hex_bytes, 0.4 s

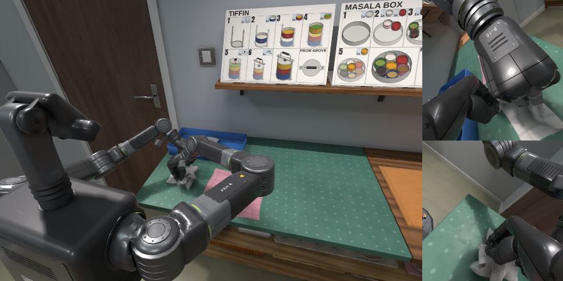R -195 676 738, -3 100 1, -93 -3 36, 0, tips 17 33 124, 22 46 124, 4 46 125, -12 47 122, -28 49 110. L -153 676 830, -1 100 0, -97 -1 24, 0, tips 15 -36 123, 20 -45 124, 4 -45 124, -13 -47 122, -28 -49 109. Base. Camera 1509, -4 55 83, 100 7 0

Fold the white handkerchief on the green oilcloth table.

80284C8EA85280580CFFF8008008008008008008008008008008008008008008007FD8548F0800800800FFF800800800800800800800800800800800800800800800800800800
